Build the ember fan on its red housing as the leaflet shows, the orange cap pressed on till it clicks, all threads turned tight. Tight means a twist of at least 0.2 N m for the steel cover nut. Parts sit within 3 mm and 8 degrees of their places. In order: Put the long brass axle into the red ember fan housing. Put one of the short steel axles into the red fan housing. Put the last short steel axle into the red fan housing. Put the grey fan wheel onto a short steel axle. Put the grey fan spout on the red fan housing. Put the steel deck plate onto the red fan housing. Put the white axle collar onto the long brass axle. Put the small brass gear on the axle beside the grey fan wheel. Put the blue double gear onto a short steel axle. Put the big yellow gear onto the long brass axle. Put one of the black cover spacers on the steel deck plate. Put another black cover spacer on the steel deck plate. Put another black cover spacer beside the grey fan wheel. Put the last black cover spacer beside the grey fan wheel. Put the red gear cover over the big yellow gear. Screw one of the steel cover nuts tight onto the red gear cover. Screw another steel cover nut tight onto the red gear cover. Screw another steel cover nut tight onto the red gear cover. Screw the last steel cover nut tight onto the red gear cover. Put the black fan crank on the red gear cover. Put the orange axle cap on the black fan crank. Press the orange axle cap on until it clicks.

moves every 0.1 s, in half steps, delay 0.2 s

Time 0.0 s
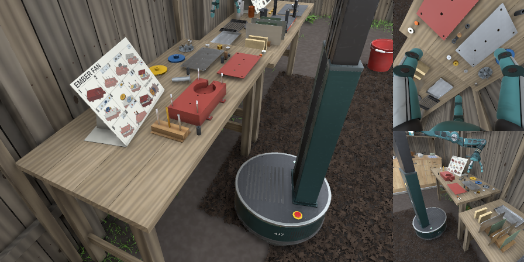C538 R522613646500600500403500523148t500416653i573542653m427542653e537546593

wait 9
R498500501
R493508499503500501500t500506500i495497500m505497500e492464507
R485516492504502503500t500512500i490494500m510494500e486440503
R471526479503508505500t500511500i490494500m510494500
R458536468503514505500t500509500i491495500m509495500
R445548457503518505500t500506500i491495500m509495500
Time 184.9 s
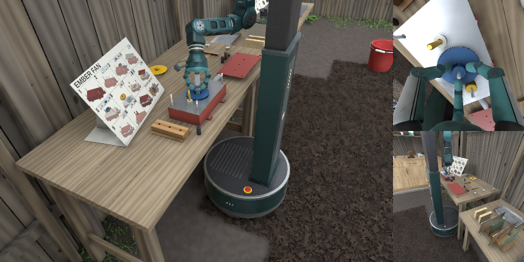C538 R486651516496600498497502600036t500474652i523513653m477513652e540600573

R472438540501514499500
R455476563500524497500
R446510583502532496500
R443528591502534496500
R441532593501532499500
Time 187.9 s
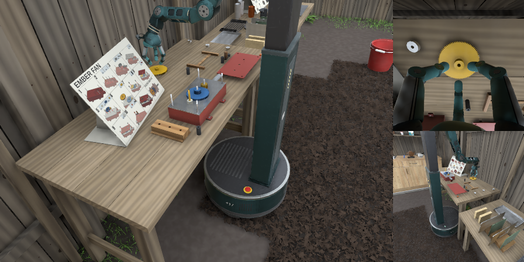C538 R429663606500600500585500552044t500470652i526515653m474515653e501592586

R500536500
R500522500
R500510500
hold
hold
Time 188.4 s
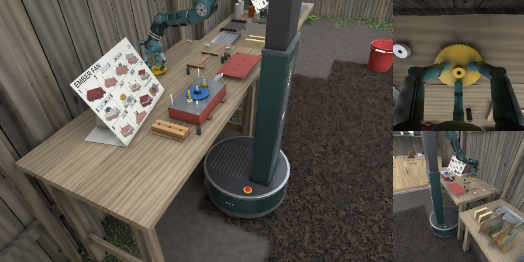C538 R429671607500600500585500552044t500470652i526515653m474515652e499591587

Rt500504500i496498500m504498500
Rt500505500i495497500
Rt500505500m504498500
Rt500505500i495497500m504497500
Rt500505500i495497500m504498500
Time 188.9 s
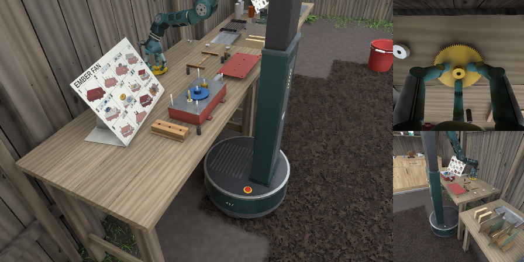C538 R429671607500600500585500552036t500474652i522513653m476514652e499591587

Rt500505500m504498500
Rt500505500i495497500m504497500
Rt500505500i495497500m504498500
Rt500499500i499500500m504497500
Rt500502499i498499499m501499499
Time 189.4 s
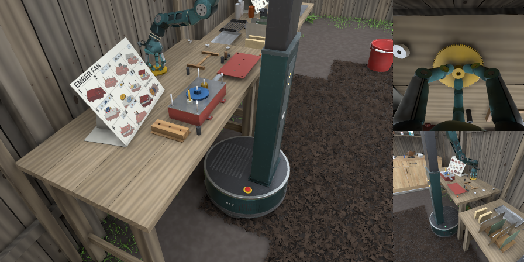C538 R429671607500600500585500552023t500481653i517510653m482510653e499591587

Rt500506497i492496496m506496497
Rt500511495i487493493m510494494
Rt500513495i485491492m513492493
Rt500512495
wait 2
R500490500
R500476500
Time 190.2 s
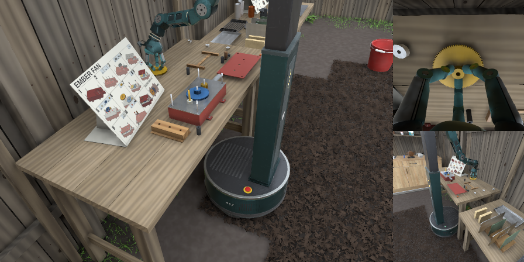C538 R429671606500600500585500552020t500482652i515509652m484509652e499591587

R500456494500498500500
R503442483500496500500
R519442455500488500500
R534448431500482497500
R543458414500480497500
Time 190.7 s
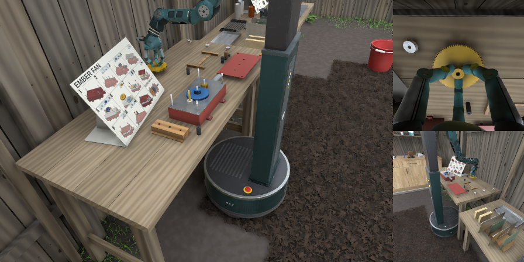C538 R430661604500600500584500554020t500482652i515509652m484509652e504594583

R546466408500480500500
R549470406499480499500
R548468407499480499500
R545468407499480499500
R542468407499480499500
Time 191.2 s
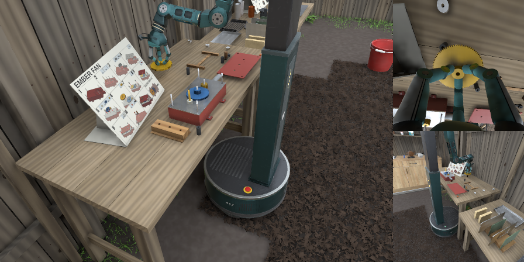C538 R441651581501600501573499569020t500482652i515509652m484509652e518599573

R541470405497482500500
R541470403497482500500i487491493
R541472403499480499500
R542474404500480500500
R542474404499480499500i487491493m512492494
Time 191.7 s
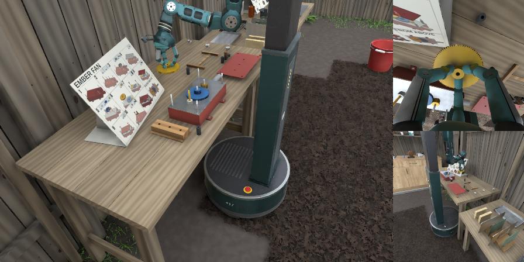C538 R453643555501600501559499581020t500482652i515509652m484509652e528600569

R543474405497480500500i487491493m512492494
R542474404497482500500i487491493m512492494
R543474403497482500500i487491493m512492494
R542472404497480500500i487491493m512492494
R542472404497478500500i487491493m512492494
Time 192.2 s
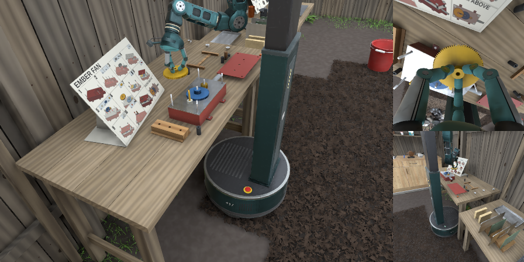C538 R464636530501600501544499590020t500482652i515509652m484509652e530600567

R541474405499478499500i487491493m512492494
R539482410499480499500i487491493m512492494
R531506430500484500500i487491493
R522530456499490501500i487491493m512492493
R511534479i487490493m512492493
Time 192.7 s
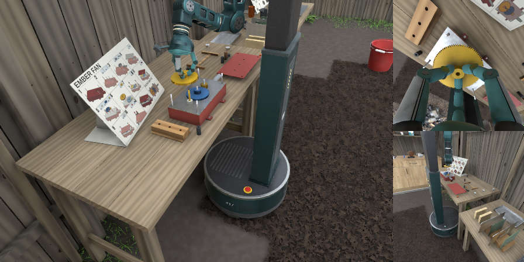C538 R475631505500600500526500597020t500482652i515509652m484509652e525600561

R504526496i487490493m512492493
R501514501i487490493m511492494
R499506501i488490493m511492494
Ri488490493m511492494
Ri488490493m511492494
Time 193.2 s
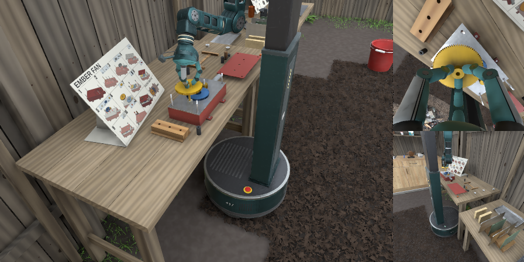C538 R477637501500600500523500597019t500482652i515509652m484509652e527600562

Ri488490493m511492494
R501502501i488490493m511492494
R501506504500500503500i488490493m511492494
R501510504i488490493m511492494
R500512500i488490493m511492494
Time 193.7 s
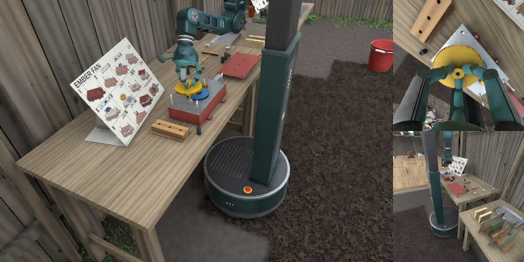C538 R477638501500600500523500597020t500482652i515509652m484509652e527600562

R500512500i488490493m511492494
R500510500i488490493m511492494
R500510500i488490493m511492494
R501512501i488489493m511492494
R501512501i488489493m511492494
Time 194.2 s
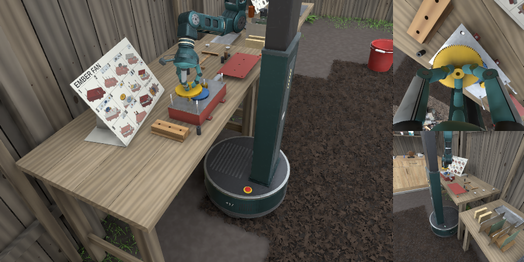C538 R477641501499600500523500597020t500482652i515509652m484509652e528600563

R500510500i488489493m511492494
R500510500i488489493m511492494
R500510500i488489493m511492494
R500510500i488489493m511492494
R500510500i488489493m511492494
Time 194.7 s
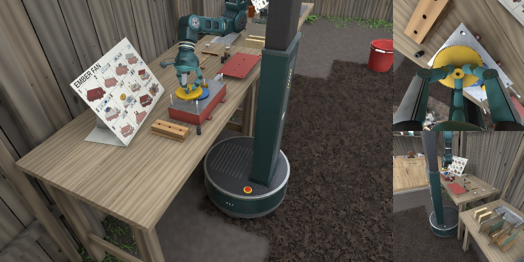C538 R477644502499600500523500597020t500482652i515509652m484509652e529600564

R500512500i488489493m511492494
R500512500i488489493m511492494
R500510500i488489493m511492494
R500510500i488489493m511492494
R500510500i488489493m511492494
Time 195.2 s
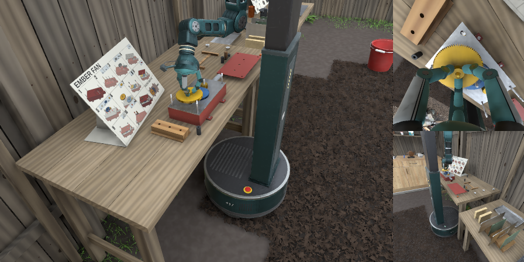C538 R477648501499600500523500597020t500482652i515509652m484509652e529600564

R501510501i488489493m511492494
R500510500i488489493m511492494
R500512500i488489493m511492494
R500510500i488489493m511492494
R500510500i488489493m511492494
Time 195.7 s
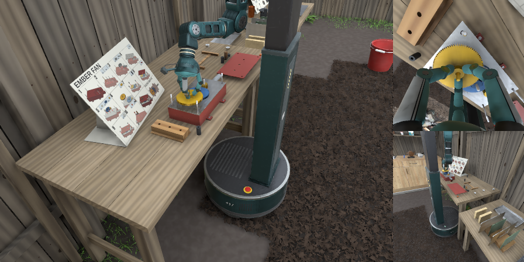C538 R477651501499600500523500597020t500482652i515509652m484509652e529600564

Ri488489493m510492494
Ri488489493m510492494
Ri488489493m510492494
Ri488489493m510492494
R501500501t500508496i492492495m507494496
Rt500502499i498498499m502498499
Rt500499500i501500500m499500500
Rt500499500i501501500m499501500
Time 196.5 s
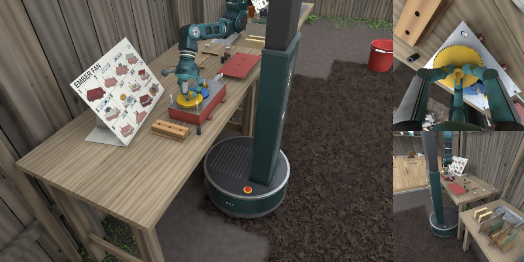C538 R477652502499600500523501597020t500481652i515509653m484509652e529600565

R500500500t500498500i501501500m498501500
Rt500498500i502501500m498501500
Rt500495500i506503500m496502500
Rt500496500
Ri504502500
hold
R500498500
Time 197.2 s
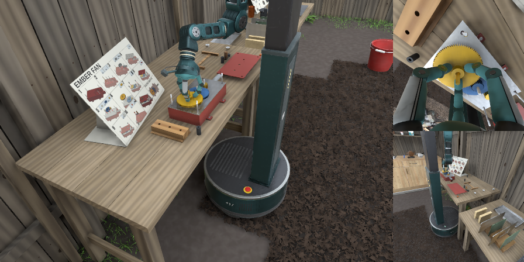C538 R477652502499600500523500597033t500475653i521512653m479512652e529600565

R500490500
R500476500
R500458500
R500442497
R504432480501498499500
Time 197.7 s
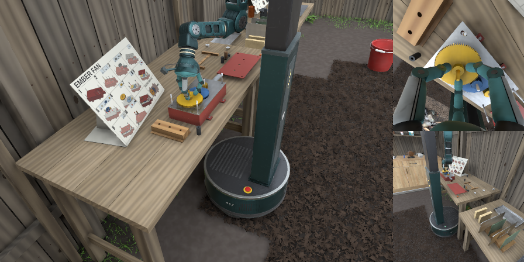C538 R477647502499600500523501597034t500475653i522513653m479512652e529600564

R509438459501496499500
R517470433500496497500
R523502410500494497500
R527520402500494497500
R523530408499494499500
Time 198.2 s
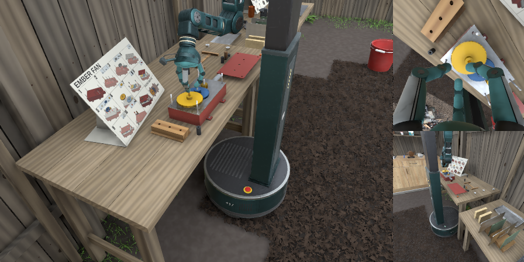C538 R480637488500600500520500598034t500475653i522513653m479512652e523599555

R517552424499494499500
R511572444
R508574465499496501500
R507562478499496501500
R506544486
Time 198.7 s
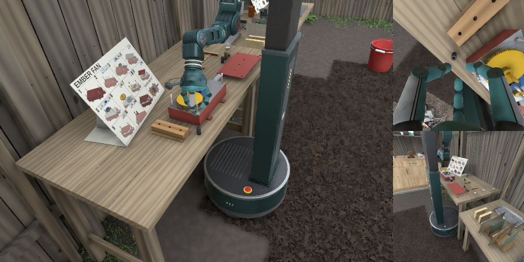C538 R485651470501600501516499599034t500475653i522513653m479512652e520596544

R503528492
hold
hold
hold
R501502501
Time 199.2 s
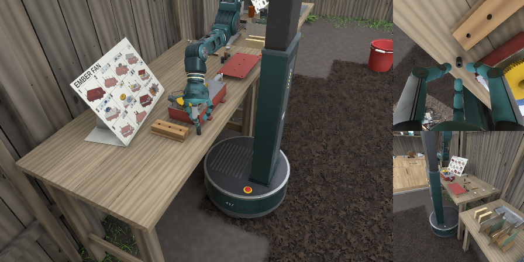C538 R486658468501600500515500599034t500475653i522513653m479512652e520595543

R501510501499498501500
R500520503
R500534503
R500544503
R500538500
R500526500
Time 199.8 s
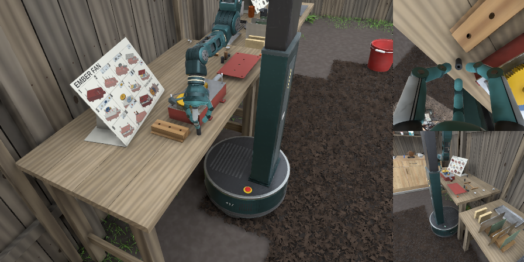C538 R486663468500600500514500599034t500475653i522513653m479512652e520595543

R500512500
hold
R500500500
hold
Rt500503500i497498500m502499500
Rt500506500i495497500m504498500
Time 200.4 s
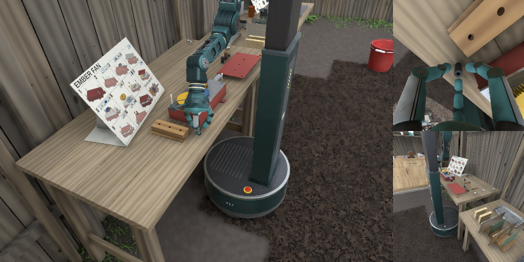C538 R486668468500600500514500599034t500475653i522513653m479512652e519595542

hold
Rt500506500i495497500m504498500
Rt500506500i495497500m504498500
Rt500506500i495497500m504498500
Rt500506500i495497500m504498500
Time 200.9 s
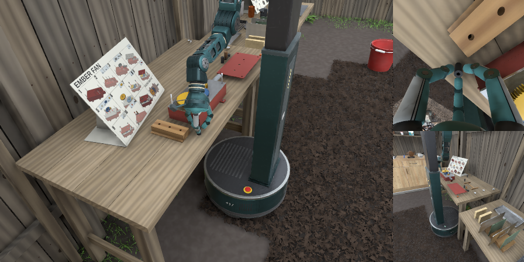C538 R486668468500600500514500599020t500483653i516509653m483510652e519595542

Rt500501499i499499499m504498500
Rt500500499m504497500
Rt500505498i494496497m504498498
Rt500509497i489494495m507496496
hold
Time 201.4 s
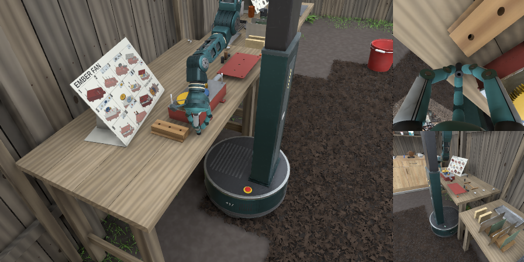C538 R486668468500600500514500599014t500485653i514508653m487508653e519595542

Rm507496496
hold
hold
R500490500i490494495
R500476500
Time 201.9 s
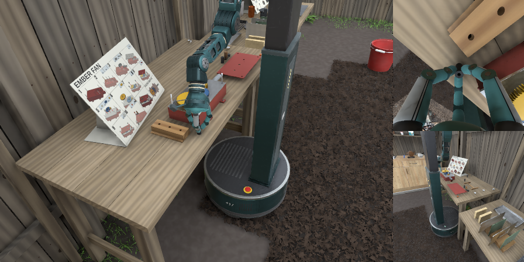C538 R486668468500600500514500599013t500487653i513508653m487507652e519595542

R500458500
R499442501500498500500
R498424513500494500500
R496410522500490500500
R497402530501488499500t500508496i489493495m508496496
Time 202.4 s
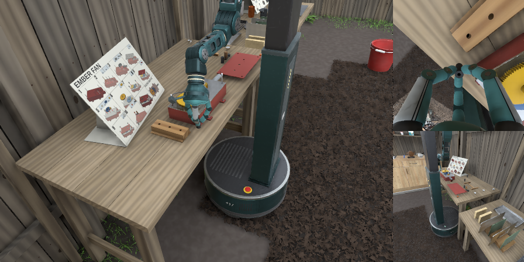C538 R485655469500600499512501599013t500487653i513508653m487507652e520596545

R499402537501486499500t500509496i488492494m509495495
R499410550501486499500t500510495i487492493m510495494
R499428558503486500500i487492493
R501474548503488500500i488492493
R502520531i488492493
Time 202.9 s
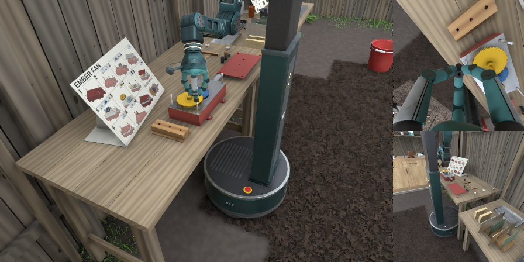C538 R485632480500600499500501600012t500487653i513508653m487507652e520597549

R501534516501498499500t500508496i489493494m508496496
R500528506t500507497i491493495m506497497
R499514499i491493495
Ri491493495
Ri491493495m507497497
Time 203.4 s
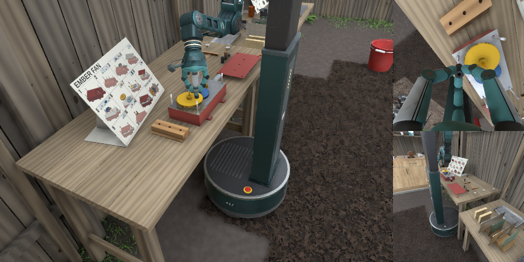C538 R485637485500600500497500600012t500487653i513508653m487507652e522598553

R500500500i491493495m507497497
Ri491493495m507497497
R501506499498500504500i491493495m507497497
R503510497497500508500i491493495m507497497
R503512497497500508500i491493495m507497497
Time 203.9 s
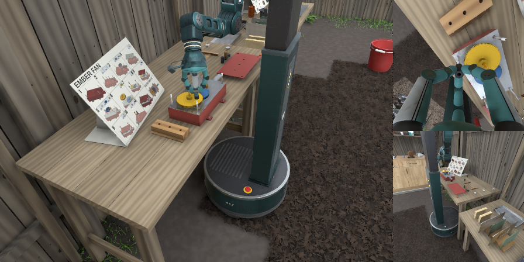C538 R485637484499600500497500600013t500487653i513508653m487508652e522598553

R500510500i491493495m507497497
R500510500i491493495m507497497
R500512500i491493495m507497497
R500512500i491493495m507497497
R501512501i490493495m507497497
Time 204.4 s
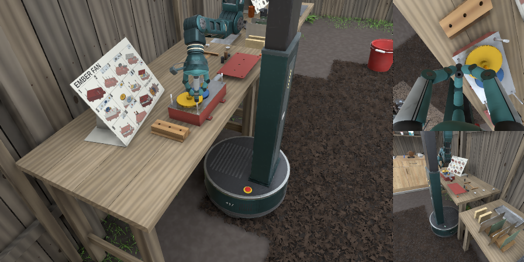C538 R485640484495600498497502600013t500487653i513508653m487508652e524599555

R501512501i490493495m507497497
R500512500i490493495m507497497
R500512500i490493495m507497497
R500510500i490493495m507497497
R500512500i490493495m507497497
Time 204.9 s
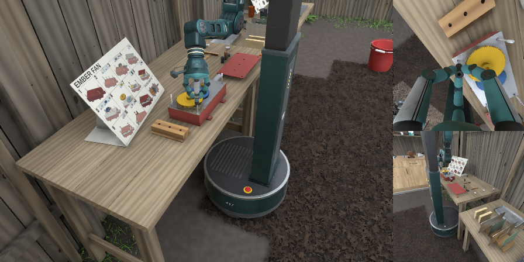C538 R485643484495600498497502600013t500487653i513508653m487508652e525599556

R500512500i490492494m507497497
R500512500i490492494m507497497
R500510500i490492494m506497497
R500510500i490492495m507497497
R500512500i490492495m507497497
